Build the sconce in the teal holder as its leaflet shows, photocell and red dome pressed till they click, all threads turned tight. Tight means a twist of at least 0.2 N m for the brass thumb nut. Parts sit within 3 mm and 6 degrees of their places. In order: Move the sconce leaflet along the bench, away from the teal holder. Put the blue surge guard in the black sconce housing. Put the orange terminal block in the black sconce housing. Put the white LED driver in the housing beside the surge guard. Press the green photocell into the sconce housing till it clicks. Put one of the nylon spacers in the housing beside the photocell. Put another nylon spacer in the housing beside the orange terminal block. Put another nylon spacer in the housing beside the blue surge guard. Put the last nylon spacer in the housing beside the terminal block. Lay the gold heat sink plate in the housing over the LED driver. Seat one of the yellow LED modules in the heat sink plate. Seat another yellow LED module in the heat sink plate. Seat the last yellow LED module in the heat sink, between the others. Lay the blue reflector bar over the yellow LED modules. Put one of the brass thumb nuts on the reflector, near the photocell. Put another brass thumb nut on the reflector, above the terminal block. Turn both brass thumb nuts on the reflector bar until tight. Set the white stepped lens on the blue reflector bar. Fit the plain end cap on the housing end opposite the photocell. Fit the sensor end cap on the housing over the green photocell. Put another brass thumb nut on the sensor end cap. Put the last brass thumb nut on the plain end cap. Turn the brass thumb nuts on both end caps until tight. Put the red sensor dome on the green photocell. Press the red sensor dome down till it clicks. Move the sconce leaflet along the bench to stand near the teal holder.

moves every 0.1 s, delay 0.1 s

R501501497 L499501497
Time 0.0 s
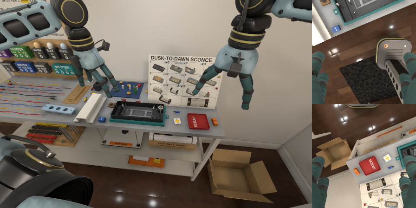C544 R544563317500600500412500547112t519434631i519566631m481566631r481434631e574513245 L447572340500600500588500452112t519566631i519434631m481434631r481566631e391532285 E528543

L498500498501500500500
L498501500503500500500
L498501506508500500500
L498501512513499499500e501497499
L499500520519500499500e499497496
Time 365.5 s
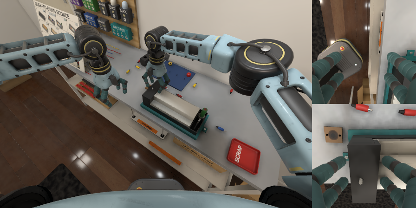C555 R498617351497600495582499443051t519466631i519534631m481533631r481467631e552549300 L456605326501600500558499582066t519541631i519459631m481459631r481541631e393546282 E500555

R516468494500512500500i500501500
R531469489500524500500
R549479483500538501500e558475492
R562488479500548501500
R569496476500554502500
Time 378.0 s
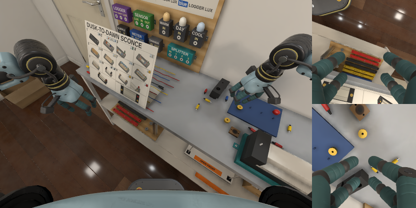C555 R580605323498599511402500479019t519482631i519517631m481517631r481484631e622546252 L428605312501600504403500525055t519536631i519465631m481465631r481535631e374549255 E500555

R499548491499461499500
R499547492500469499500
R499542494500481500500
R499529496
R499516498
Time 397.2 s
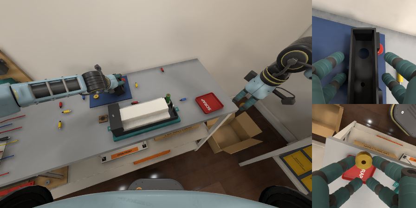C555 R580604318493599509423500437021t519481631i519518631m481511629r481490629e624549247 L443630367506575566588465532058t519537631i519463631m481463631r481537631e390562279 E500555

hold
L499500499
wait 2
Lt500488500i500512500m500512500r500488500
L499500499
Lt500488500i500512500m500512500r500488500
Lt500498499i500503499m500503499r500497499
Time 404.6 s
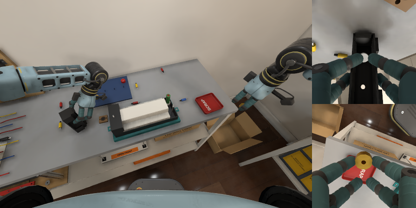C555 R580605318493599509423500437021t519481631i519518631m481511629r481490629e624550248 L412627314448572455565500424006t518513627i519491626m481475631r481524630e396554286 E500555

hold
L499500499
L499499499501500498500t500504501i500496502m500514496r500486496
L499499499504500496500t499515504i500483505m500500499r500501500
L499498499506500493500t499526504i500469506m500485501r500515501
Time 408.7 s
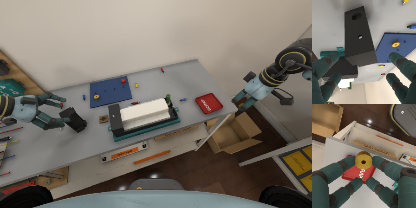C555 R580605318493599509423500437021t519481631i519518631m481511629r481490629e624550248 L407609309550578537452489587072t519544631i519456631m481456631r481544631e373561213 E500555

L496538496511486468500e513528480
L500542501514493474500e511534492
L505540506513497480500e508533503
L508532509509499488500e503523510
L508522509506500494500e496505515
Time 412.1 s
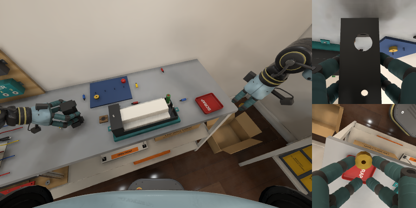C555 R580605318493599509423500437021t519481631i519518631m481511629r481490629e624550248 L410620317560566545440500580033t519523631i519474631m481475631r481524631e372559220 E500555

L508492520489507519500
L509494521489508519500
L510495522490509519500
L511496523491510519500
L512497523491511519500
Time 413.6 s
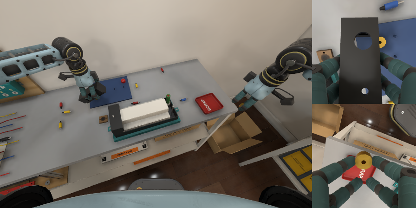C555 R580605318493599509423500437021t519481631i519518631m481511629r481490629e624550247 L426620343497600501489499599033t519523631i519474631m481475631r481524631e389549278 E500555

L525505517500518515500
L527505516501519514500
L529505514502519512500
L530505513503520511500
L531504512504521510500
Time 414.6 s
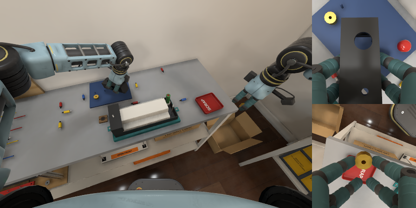C555 R580605318493599509423500437021t519481631i519518631m481511629r481490629e623550247 L450624357466592518546499589033t519523631i519474631m481475631r481524631e417547296 E500555

L536502510502523503500
L538502510501523501500
L538502509501523500500
L539502509501523499500
L541503509501524499500
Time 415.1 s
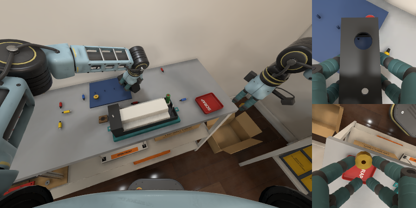C555 R580605318493599509423500437021t519481631i519518631m481511629r481490629e623550247 L466625362470590531573500569033t519523631i519474631m481475631r481524631e427549299 E500555

L546505509500523499500
L549508508500523499500
L549511507500520499500
L544514506501517499500
L533516505501511499500
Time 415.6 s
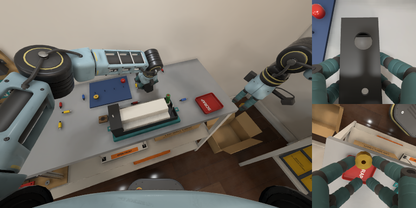C555 R580605318493599509423500437021t519481631i519518631m481511629r481490629e623550247 L486629366482590539591500541033t519523631i519474631m481475631r481524631e439553300 E500555

L521517503
L510512501
L503506500
hold
hold
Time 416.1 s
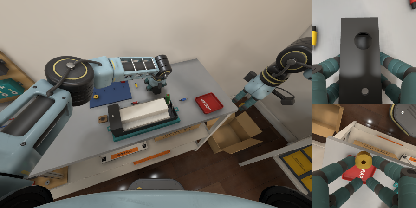C555 R580605318493599509423500437021t519481631i519518631m481511629r481490629e623550247 L496635368487590541595500532033t519523631i519474631m481475631r481524631e447559299 E500555

hold
hold
L499499499501500500500
L500500497506500502500
L501502496510500503500
L501504496509500503500
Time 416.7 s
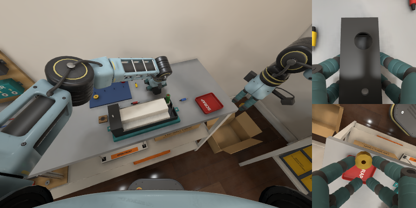C555 R580605318493599509423500437021t519481631i519518631m481511629r481490629e623550247 L496635368486589544595500532033t519523631i519474631m481475631r481524631e447559299 E500555

L500505497
hold
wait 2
L499499499t500493498i500512497m500512497r500489497
L500497499t500499500i500499500m500499500r500499500
Lt500502500i500498500m500498500r500502500
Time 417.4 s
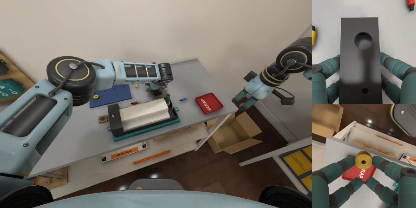C555 R580605318493599509423500437021t519481631i519518631m481511629r481490629e623550247 L496636368484586549595500532033t519524631i519474631m481475631r481525631e448559299 E500555

Lt500504500i500496500m500496500r500504500
Lt500511500i500491500m500491500r500510500
Lt500520500i500483500m500482500r500518500
Lt500516500i500486500m500486500
Lt500509500
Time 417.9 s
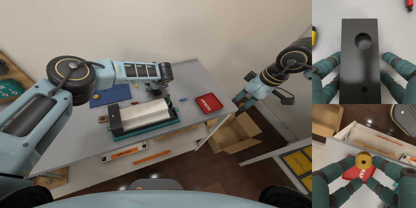C555 R580605318493599509423500437021t519481631i519518631m481511629r481490629e623550247 L497636368484586549595500532062t519540631i519461632m481461632r481537631e448559299 E500555

Lt500502500
hold
hold
L498492499499500499500
L497484500498500498500
L496474501495500497500
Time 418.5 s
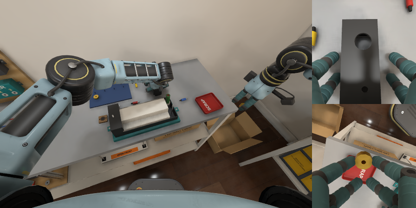C555 R580605318493599509423500437021t519481631i519518631m481511629r481490629e623550247 L496635368484586549595499532072t519544631i519456631m481456631r481544631e448558299 E500555

L495470502491500497500
L494471504487499496500
L495475506483499495500
L495480507481499494500
L496482508481499493500
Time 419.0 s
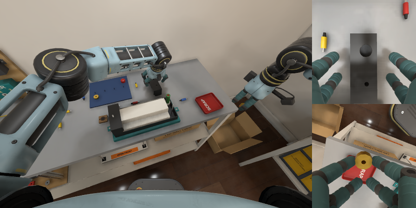C555 R580605318493599509423500437021t519481631i519518631m481511629r481490629e623550247 L495624370489594534595500533072t519544631i519456631m481456631r481544631e446554300 E500555

L496485507482499493500
L497489503486500494500
hold
hold
L497499498
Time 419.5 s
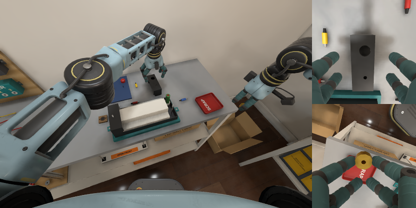C555 R580605318493599509423500437021t519481631i519518631m481511629r481490629e623550247 L494619371497599513594499533072t519544631i519456631m481456631r481544631e461558296 E500555

hold
hold
hold
hold
L492497492t500496500i500504500m500504500r500495500
L484495485499500500500
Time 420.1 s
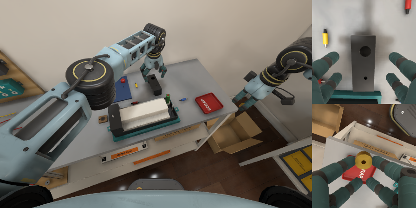C555 R580605318493599509423500437021t519481631i519518631m481511629r481490629e623550247 L494619372497599513594499533072t519544631i519456631m481456631r481544631e462558296 E500555

L477493479498500499500t500496500m500504500r500495500
L469490470496500498500t500495500i500504500m500504500r500495500
L460486460495499498500i500504500m500504500r500496500
L451483450494499498500t500496500i500504500m500504500e420479492
L444482444493500498500r500496500
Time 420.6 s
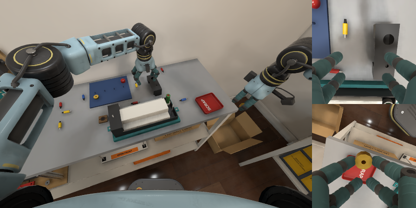C555 R580605318493599509423500437021t519481631i519518631m481511629r481490629e623550247 L483616361497599510594499534059t519537631i519461631m481462631r481537631e435552300 E500555

L442481442492500498500i500501500m500501500r500499500
L441482442492500498500i500502500m500501500
L445482446492500499500
L449484450493500499500
L456486457494500499500
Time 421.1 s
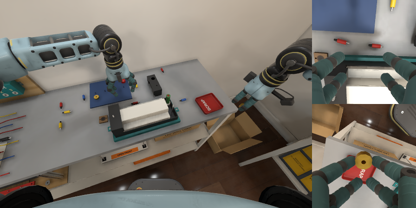C555 R580605318493599509423500437021t519481631i519518631m481511629r481490629e624550247 L460609338500600502594499534055t519535631i519464632m481464631r481535631e403546290 E500555

L464489464494500499500
L475492475
hold
hold
L499499498
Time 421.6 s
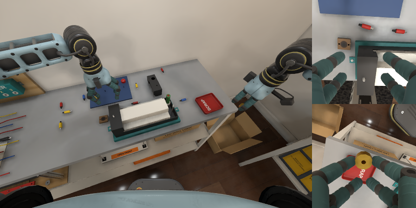C555 R580605318493599509423500437021t519481631i519518631m481511629r481490629e624550248 L448605326502600497594499534055t519535631i519464632m481464631r481536631e389545278 E500555

hold
hold
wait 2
B502495500
B505484500
B510470501
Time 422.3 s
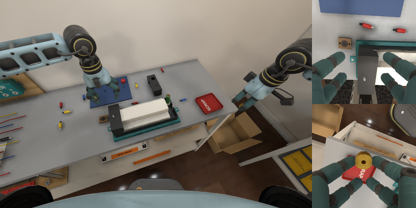C555 R580605318493599509423501437021t519481631i519518631m481511629r481490629e624550248 L448605326502600496594500534055t519535631i519464632m481464631r481536631e390545278 E500555

B515458501
B519448501
B520443501
B520442501
B519445501
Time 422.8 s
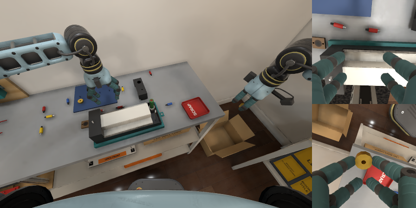C555 R580605318493599509423500437021t519481631i519518631m481511629r481490629e623550248 L448605326501600496594500533055t519535631i519464632m481464631r481536631e389545278 E500555

B517451501
B513461501
B509475501
B504489500
hold
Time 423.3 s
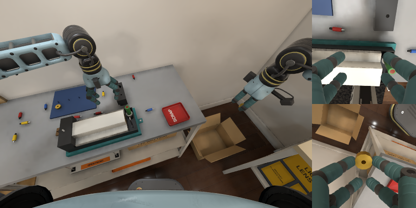C555 R579606318493599509423500437021t519481631i519518631m481511629r481490629e621550247 L447605325501600496594501534055t519535631i519464632m481464631r481536631e387545277 E500555

hold
hold
hold
hold
hold
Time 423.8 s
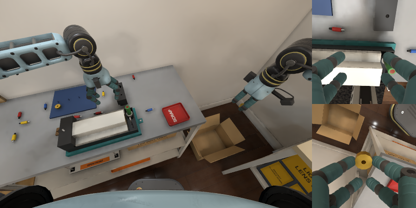C555 R580605318493599509423500437021t519481631i519518631m481511629r481490629e624550248 L448605326501600496594500534055t519535631i519464632m481464631r481536631e389545278 E500555

hold
hold
L499495513
L500491528
L501486545
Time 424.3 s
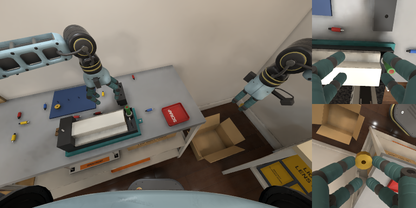C555 R580605318493599509423500437021t519481631i519518631m481511629r481490629e624550248 L448605327501600496594500534055t519535631i519464632m481464631r481536631e390545279 E500555

L501486555
L501494561
L500508561
L500526547
L500540530
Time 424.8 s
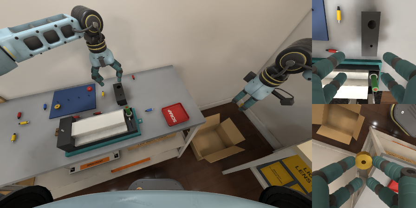C555 R580605318493599509423500437021t519481631i519518631m481511629r481490629e623550247 L448602349502600495594500533055t519535631i519464632m481464631r481536631e403545289 E500555

L499544514
L499539505
L499525500
L499512499
hold
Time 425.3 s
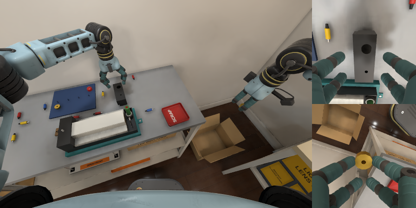C555 R580605318493599509423500437021t519481631i519518631m481511629r481490629e624550247 L448617357501600495594500534055t519535631i519464632m481464631r481536631e410552294 E500555

hold
hold
L500507499
L500515499
L500521499
L500522499500501500500
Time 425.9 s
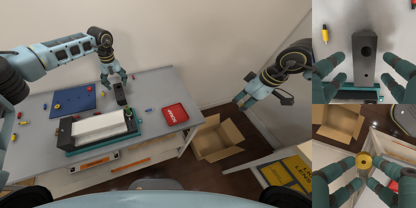C555 R580605318493599509423500437021t519481631i519518631m481511629r481490629e623550247 L448620357501600496594500534055t519535631i519464632m481464631r481536631e410554294 E500555

L500520499
L500517499
L499511499
L499505499
hold
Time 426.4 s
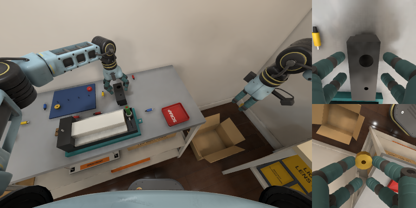C555 R580605318493599509423500437021t519481631i519518631m481511629r481490629e623550247 L449629358501600496595500533055t519535631i519464632m481464631r481536631e411557294 E500555

hold
Lt500494500i500506500m500506500r500494500
Lt500498500i500502500m500502500r500498500
Lt500495499i500508499m500508499r500492499
Lt500495500i500505500m500505500r500495500
Lt500495500i500505500m500505500r500495500
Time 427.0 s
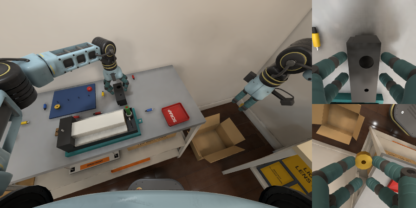C555 R580605318493599509423500437021t519481631i519518631m481511629r481490629e623550247 L449629358501600496594500533047t519532631i519468631m481468631r481532631e411558294 E500555

Lt500499500i500502500m500502500r500498500
Lt500496499i500509498m500509498r500492498
Lt500491498i500516496m500515496r500485497
Lt500489497i500518495m500518495r500483496
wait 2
L500489499
L500478498
L500464496e495482499
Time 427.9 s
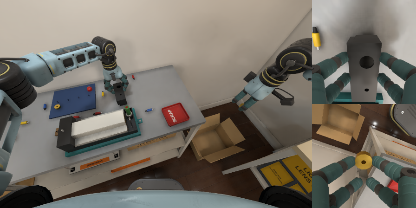C555 R580605318493599509423500437021t519481631i519518631m481511629r481490629e623550247 L449627358501600496594500533041t519528631i519472631m481472631r481529631e411557294 E500555

L501455492e493478497
L504445485500501500500e490472494
L506439478
L509437468
L511437460499501500500
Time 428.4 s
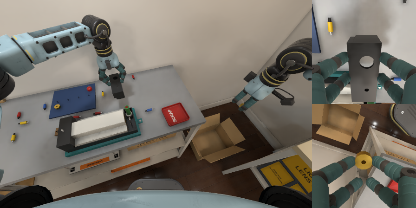C555 R580605318493599509423500437021t519481631i519518631m481511629r481490629e623549247 L450606353501600497595500532041t519528631i519472631m481472631r481529631e406547292 E500555

L513439455
L514440453
L514444450498501500500
L514454449498502500500
L512487457
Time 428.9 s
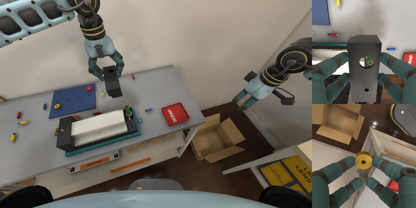C555 R580605318493599509423500437021t519481631i519518631m481511629r481490629e623550247 L456581334501600497595500531041t519528631i519472631m481472631r481529631e399537285 E500555

L509524468
L505549482e492516499
L502556491e494518501
L500549496
L500540497
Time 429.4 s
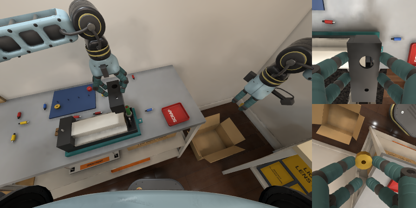C555 R580605318493599509423500437021t519481631i519518631m481511629r481490629e623550247 L459593324501600496595500530041t519528631i519472631m481472631r481529631e395539283 E500555

L500524498
hold
hold
L499500499
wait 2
L506499494
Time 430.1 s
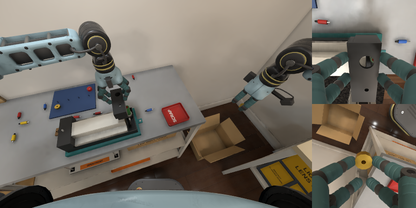C555 R580605318493599509423500437021t519481631i519518631m481511629r481490629e623550247 L459602323501600495595500530041t519528631i519472631m481472631r481529631e395543283 E500555

L513499488
L519501484
L519504484499500500500
L513508488
L506511493
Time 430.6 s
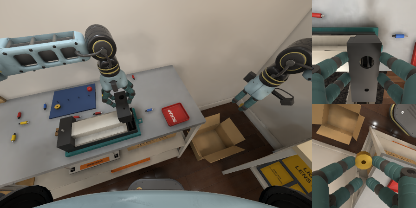C555 R580605318493599509423500437021t519481631i519518631m481511629r481490629e623550248 L465603319501600495595500530041t519528631i519472631m481472631r481529631e397543285 E500555

L501509497
L499505499500500499500
hold
hold
hold
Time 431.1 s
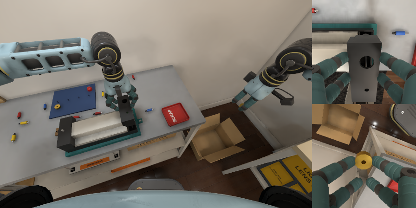C555 R580605318493599509423500437021t519481631i519518631m481511629r481490629e623550247 L466606318501600495595500530041t519528631i519472631m481472631r481529631e398544286 E500555

L500500498
L500502498
L500505498
L500506499
L500506499
L500506499
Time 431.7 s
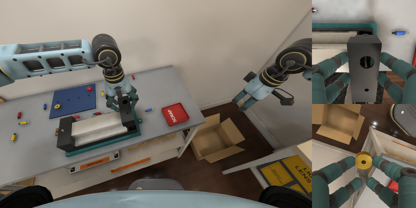C555 R580605318493599509423500437021t519481631i519518631m481511629r481490629e623550247 L466608318502600495595500530041t519528631i519472631m481472631r481529631e398545286 E500555

L499506499
L499506499
L499506499
L499506499
L499506499
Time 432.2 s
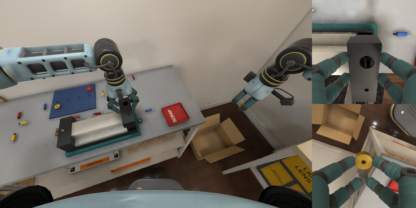C555 R580605318493599509423500437021t519481631i519518631m481511629r481490629e623550247 L467610318502600495595500530041t519528631i519472631m481472631r481529631e398546286 E500555

L499506499
L499506499
L500506499
L500506498
L500506498
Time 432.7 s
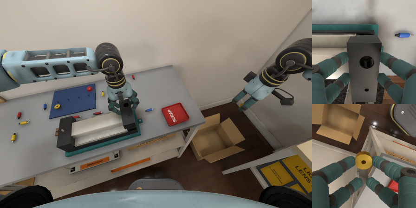C555 R580605318493599509423500437021t519481631i519518631m481511629r481490629e623550247 L466613318501600495595500530041t519528631i519472631m481472631r481529631e398548287 E500555

L499505499
L499505499
L499506499
L499506499r500483495
L499505499
